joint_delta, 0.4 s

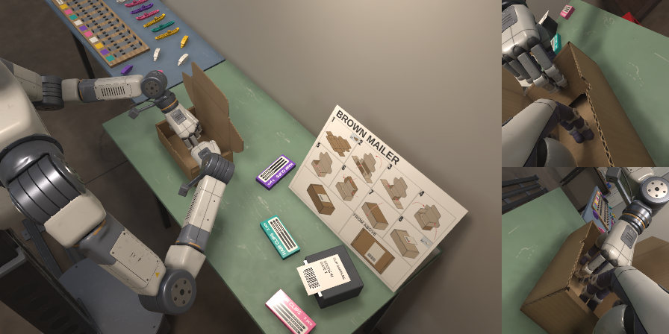R joints 13 32 -32 104 64 -56 -63, 477 -93 833, 31 14 -94, 9 98 18, 34, tips 15 22 124, 24 71 125, 7 70 125, -10 40 66, -22 39 60. L joints 25 22 -42 90 59 -65 -61, 495 41 798, 18 -2 -98, 1 100 -2, 36, tips 14 -20 124, 23 -69 124, 6 -75 126, -9 -40 66, -21 -39 59. Torso joints 761. Base. Camera 59 -784 1927, 38 45 -81, 76 -65 0

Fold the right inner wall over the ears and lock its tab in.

R501495487512438501525501t500500501i500499501m500502500r500500500l500500500 L497497498478499509488515t506508501i501486502m500500500r500500500l500500500 T499 B500500500
